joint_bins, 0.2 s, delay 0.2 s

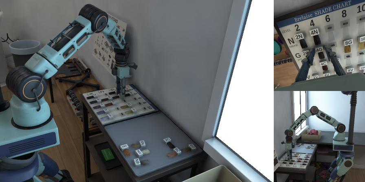R joints -16 53 19 82 -21 49 -137, 542 275 38, 0 0 -100, -2 -100 0, 42. Torso joints 361. Base. Camera -31 -864 760, 45 75 -48, 87 -49 5

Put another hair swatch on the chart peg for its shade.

134 122 126 136 131 125 135 78 128 128 128 128
